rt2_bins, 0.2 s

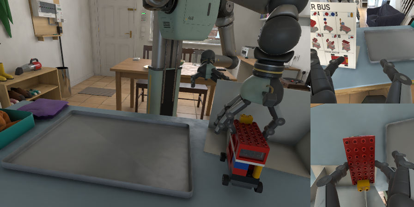R 679 -310 176, -1 -2 -100, -74 -67 2, 57, tips 0 -40 145, 23 78 145, 0 35 147, -23 78 145. L 346 -111 182, 62 -65 -44, -74 -66 -7, 90, tips 0 55 145, 23 -102 129, 0 -52 147, -23 -102 129. Base. Camera 887 -752 410, -76 52 -38, 54 84 6

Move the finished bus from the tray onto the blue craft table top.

0 128 128 115 126 127 128 169 128 128 128 128 128 128 128 128 128 128 128 128 128 128 128 128 128 128 73 128 128 128 128 128 128 128 128 128 128 128 128 128 128 128
